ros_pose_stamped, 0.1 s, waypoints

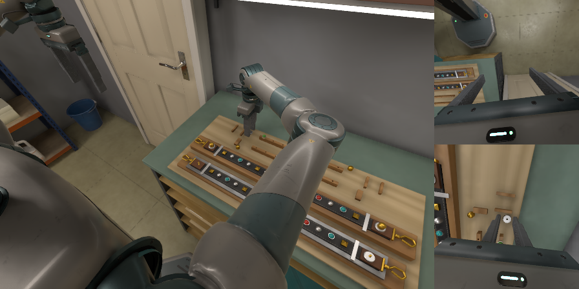R 719 -30 25, 0 0 -100, 100 -7 0, 34. L 401 398 333, 0 0 -100, 0 100 0, 128. Base. Camera 118 -285 666, 54 39 -74, 51 -86 -8
right_pose: {position: {x: 0.7191, y: -0.0296, z: 0.0247}, orientation: {x: 0.731, y: 0.682, z: -0.001, w: 0.001}}
right_gripper: {position: 0.0345}
left_pose: {position: {x: 0.4015, y: 0.3982, z: 0.3335}, orientation: {x: -0.001, y: -1.000, z: 0.002, w: 0.002}}
left_gripper: {position: 0.1280}
base: {forward: 0.0000, left: 0.0000, turn_left: 0.000}

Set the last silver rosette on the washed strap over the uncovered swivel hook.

right_pose: {position: {x: 0.7193, y: -0.0298, z: 0.0218}, orientation: {x: 0.734, y: 0.679, z: -0.001, w: 0.000}}
left_pose: {position: {x: 0.4015, y: 0.3978, z: 0.3336}, orientation: {x: -0.001, y: -1.000, z: 0.001, w: 0.001}}
base: {forward: -0.0001, left: -0.0001, turn_left: 0.000}
